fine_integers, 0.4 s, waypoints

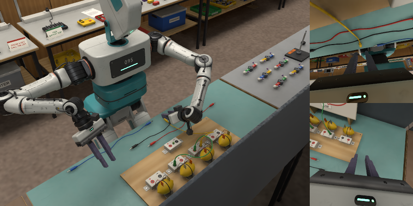R 455 -336 158, 56 13 -82, 21 -98 -1, 30. L 306 106 54, -81 10 -57, -11 -99 0, 30. Base. Camera 1144 -640 1035, -61 49 -63, 64 77 -2
45466,-33567,15792,-29162,-3081,-9138,3017,30585,10628,5415,-27314,1532,14246,3010,0,0,0

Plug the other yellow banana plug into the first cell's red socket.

45064,-41844,15269,-29300,-2950,-9157,3017,30557,10633,4464,-27375,1520,14179,3010,8,2,1
